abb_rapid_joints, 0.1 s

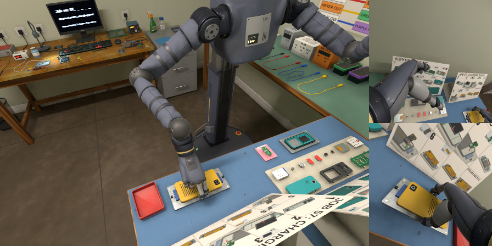R joints -11 62 -1 102 50 -49 18, 470 -464 31, 0 0 -100, 100 -5 0, 70, tips 15 6 125, 24 91 125, 6 91 125, -9 40 58, -21 40 53. L joints 56 28 -24 103 -119 77 -109, 607 80 398, 5 -83 -55, -99 -10 5, 96, tips 15 12 123, 21 -106 124, 4 -106 125, -13 -107 122, -28 -104 102. Torso joints 723. Base. Camera 792 -621 680, -68 26 -69, 41 91 -5
T_ROB_R: MoveAbsJ [-10.7,61.6,-0.5,102.0,49.6,-49.2,17.9], vmax, fine, tool0;
T_ROB_R: g_MoveTo 69.8;
T_ROB_R: Set_thumb [15.0,6.1,124.6];
T_ROB_R: Set_index [24.0,90.7,125.3];
T_ROB_R: Set_middle [6.2,91.0,125.1];
T_ROB_R: Set_ring [-9.5,40.1,58.0];
T_ROB_R: Set_little [-21.2,40.1,53.1];
T_ROB_L: MoveAbsJ [56.3,28.3,-24.1,103.3,-119.5,76.5,-109.3], vmax, fine, tool0;
T_ROB_L: g_MoveTo 96.0;
T_ROB_L: Set_thumb [15.0,12.0,123.1];
T_ROB_L: Set_index [21.1,-105.7,124.2];
T_ROB_L: Set_middle [4.0,-106.2,125.3];
T_ROB_L: Set_ring [-12.6,-106.9,121.5];
T_ROB_L: Set_little [-28.2,-104.4,102.2];
Set_torso [722.6];
Set_base [0.0,0.0,0.0];

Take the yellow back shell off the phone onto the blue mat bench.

T_ROB_R: MoveAbsJ [-11.4,62.3,0.5,103.0,49.9,-49.6,18.5], vmax, fine, tool0;
T_ROB_R: g_MoveTo 54.9;
T_ROB_R: Set_thumb [17.0,42.8,118.4];
T_ROB_R: Set_index [22.9,71.3,124.4];
T_ROB_R: Set_middle [5.6,72.5,122.3];
T_ROB_R: Set_ring [-9.5,41.2,57.0];
T_ROB_R: Set_little [-21.1,40.8,52.0];
T_ROB_L: MoveAbsJ [56.2,28.5,-24.0,103.5,-119.4,76.6,-109.2], vmax, fine, tool0;
Set_base [-0.1,0.0,0.0];
